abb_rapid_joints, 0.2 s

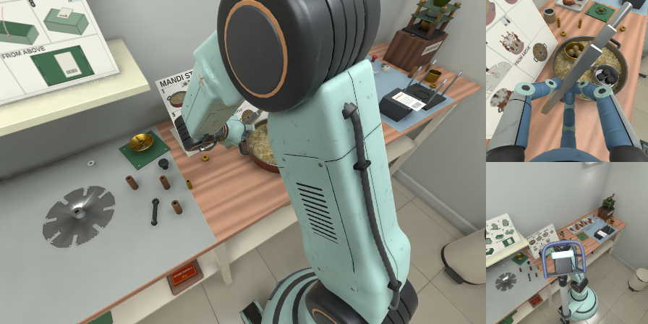R joints -10 20 119 101 -53 76, 481 -114 167, 32 -73 -60, -92 -9 -38, 8, tips 0 -17 145, 5 8 143, -5 8 142. Torso joints 286. Base. Head -32 52. Camera 36 170 670, 52 -33 -79, -53 -85 0
MoveAbsJ [-9.5,20.4,119.1,101.5,-53.2,76.1], vmax, fine, tool0;
g_MoveTo 7.9;
Set_thumb [0.0,-16.8,145.5];
Set_index [5.3,8.0,142.7];
Set_middle [-5.0,8.1,142.4];
Set_torso [286.0];
Set_base [0.0,0.0,0.0];
Set_head [-32.0,51.9];

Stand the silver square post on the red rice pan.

MoveAbsJ [-8.3,23.4,114.1,106.2,-61.8,70.4], vmax, fine, tool0;
g_MoveTo 22.1;
Set_thumb [0.0,12.0,127.6];
Set_index [-19.6,-11.0,117.8];
Set_middle [19.3,-11.5,119.0];
Set_base [0.2,0.0,0.0];
